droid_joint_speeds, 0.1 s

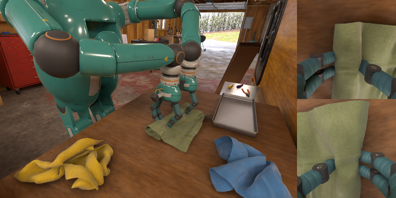R joints 72 32 -66 89 71 -89 -105, 451 -53 828, -2 0 -100, -99 12 2, 28, tips 0 -23 145, 12 23 146, -12 22 146. L joints 102 36 -110 87 -77 56 59, 468 75 828, -1 0 -100, 99 -12 -1, 28, tips 0 24 145, 12 -21 147, -12 -22 147. Torso joints 482. Base. Camera 655 -511 1138, -47 78 -41, 85 53 3

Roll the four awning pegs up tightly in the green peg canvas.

[0.00, 0.00, 0.00, 0.01, 0.00, 0.00, 0.00, 0.89, 0.000, 0.000, 0.000, 0.000, 0.000, 0.000, 0.000, 0.000, 0.000, 0.01, 0.01, 0.00, 0.02, 0.00, 0.00, 0.01, 0.89, 0.000, 0.010, 0.010, 0.000, -0.009, 0.005, 0.000, -0.009, 0.004, 0.000, 0.000, 0.000, 0.00]
